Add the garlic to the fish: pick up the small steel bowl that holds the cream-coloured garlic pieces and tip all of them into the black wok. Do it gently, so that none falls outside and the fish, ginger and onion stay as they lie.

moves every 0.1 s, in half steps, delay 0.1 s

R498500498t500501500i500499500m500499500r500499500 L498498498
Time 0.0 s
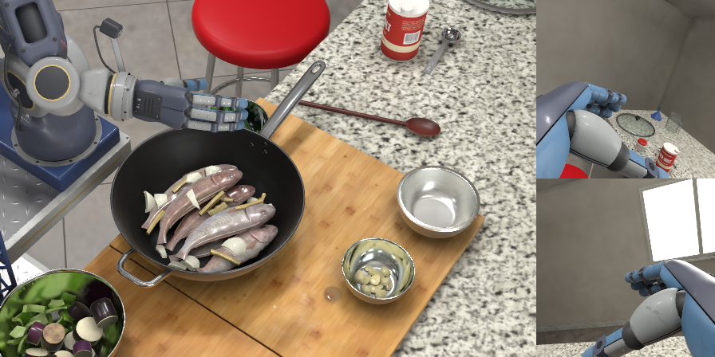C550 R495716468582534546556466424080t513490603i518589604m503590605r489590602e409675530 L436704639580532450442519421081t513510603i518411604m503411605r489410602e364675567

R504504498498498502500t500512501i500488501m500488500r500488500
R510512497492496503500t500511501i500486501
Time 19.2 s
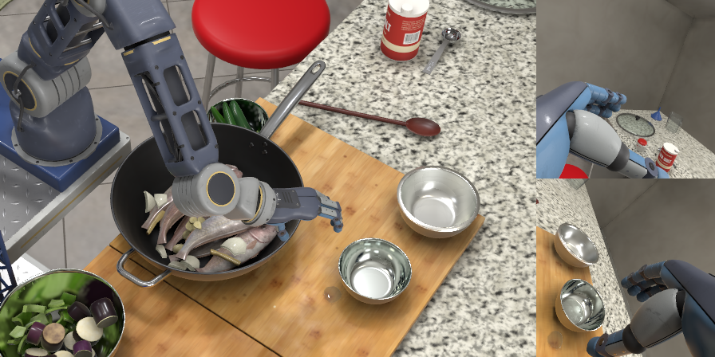C550 R530774458532595508591467524066t513500605i518578605m504578605r489579602e456688497 L436704639580532449442519421081t513510603i518411604m503411605r489410602e364674567

hold
hold
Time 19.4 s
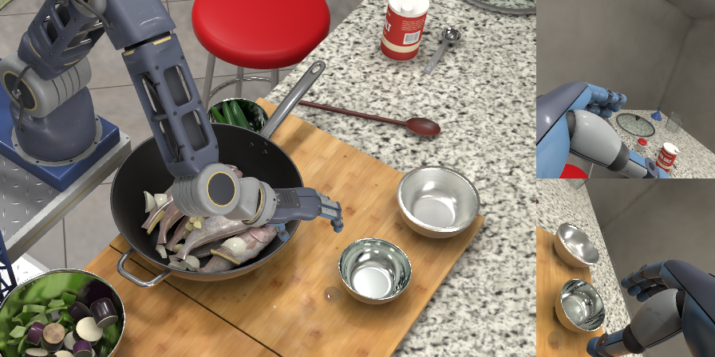C550 R530774458532595508591467524066t513500605i518578605m504578605r489579602e456688497 L436704639580532449442519421081t513510603i518411604m503411605r489410602e364674567

hold
R500500498
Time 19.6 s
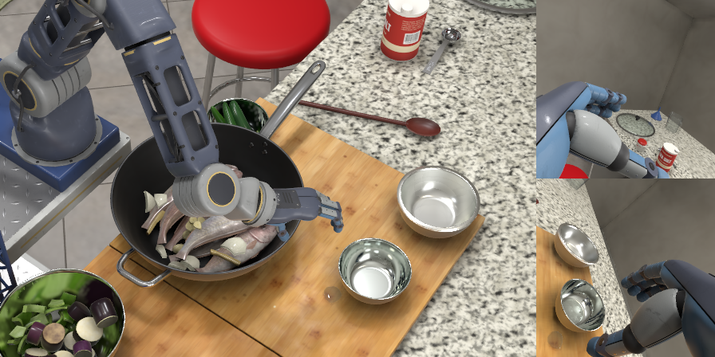C550 R530774458532595508591467524066t513500605i518578605m504578605r489579602e456688497 L436704639580532449442519421081t513510603i518411604m503411605r489410602e364674567

hold
hold
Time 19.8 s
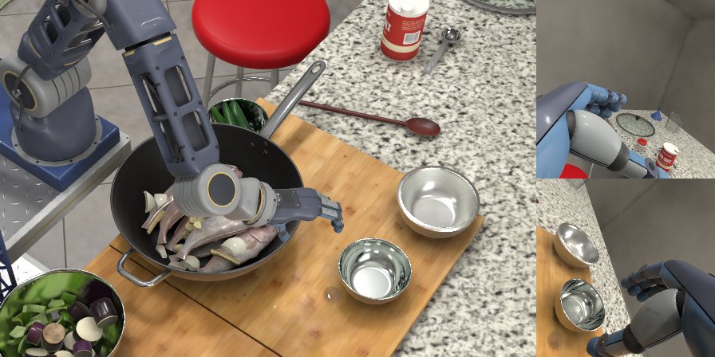C550 R530774458532595508591467524066t513500605i518578605m504578605r489579602e456688496 L436704639580532449442519421081t513510603i518411604m503411605r489410602e364674567

hold
hold
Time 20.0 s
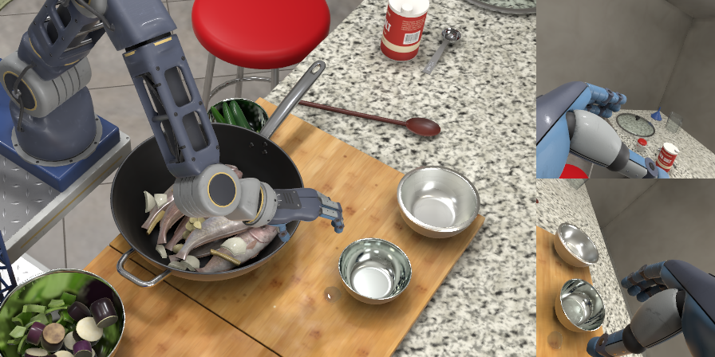C550 R530774458532595508591467524066t513500605i518578605m504578605r489579602e456688496 L436704639580532449442519421081t513510603i518411604m503411605r489410602e364674567

hold
hold
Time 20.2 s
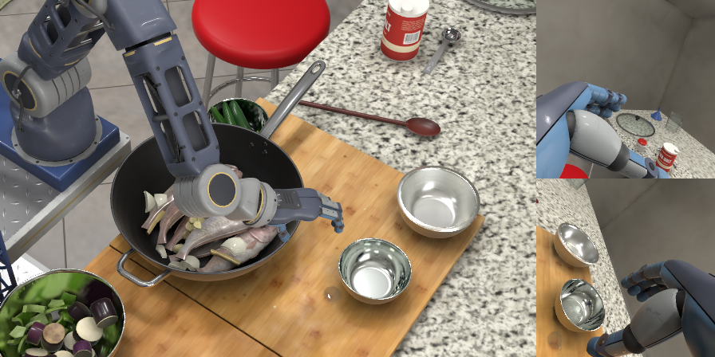C550 R530774458532595508591467524066t513500605i518578605m504578605r489579602e456688496 L436704639580532449442519421081t513510603i518411604m503411605r489410602e364674567

hold
hold
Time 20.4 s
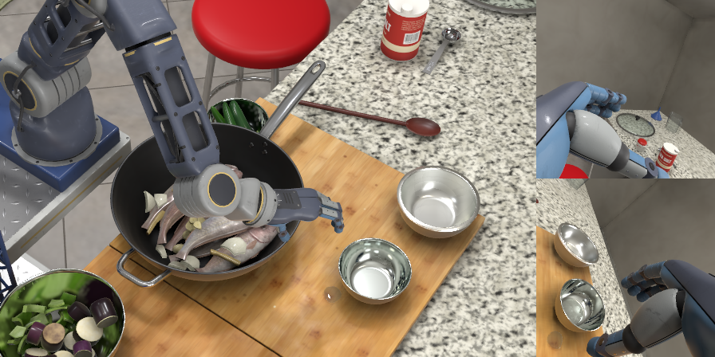C550 R530774458532595508591467524066t513500605i518578605m504578605r489579602e456688496 L436704639580532449442519421081t513510603i518411604m503411605r489410602e364674567

hold
hold
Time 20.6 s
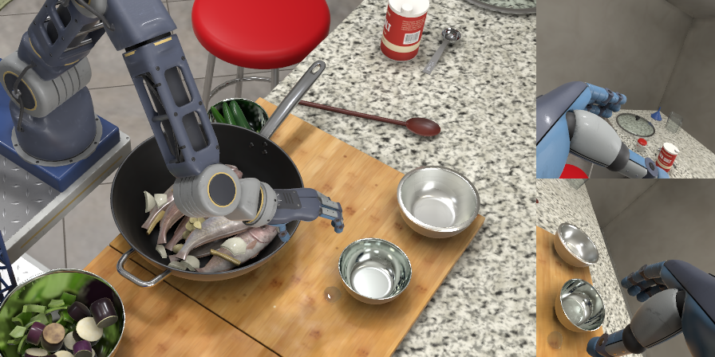C550 R530774458532595508591467524066t513500605i518578605m504578605r489579602e456688496 L436704639580532449442519421081t513510603i518411604m503411605r489410602e364674567

hold
hold
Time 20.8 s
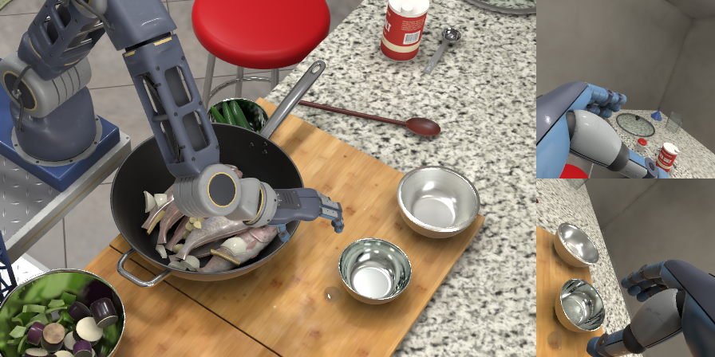C550 R530774458532595508591467524066t513500605i518578605m504578605r489579602e456688496 L436704639580532449442519421081t513510603i518411604m503411605r489410602e364674567

hold
hold
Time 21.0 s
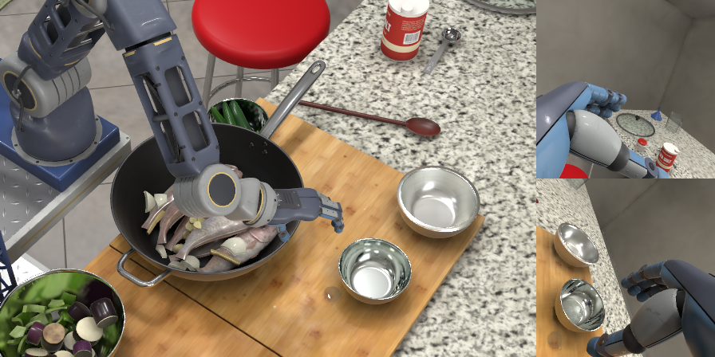C550 R530774458532595508591467524066t513500605i518578605m504578605r489579602e456688496 L436704639580532449442519421081t513510603i518411604m503411605r489410602e364674567

hold
hold
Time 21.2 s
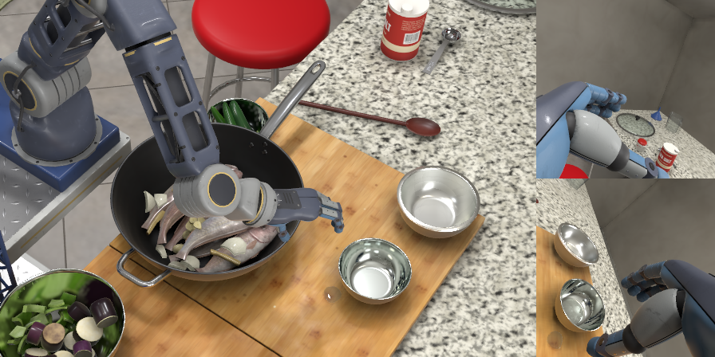C550 R530774458532595508591467524066t513500605i518578605m504578605r489579602e456688496 L436704639580532449442519421081t513510603i518411604m503411605r489410602e364674567

done
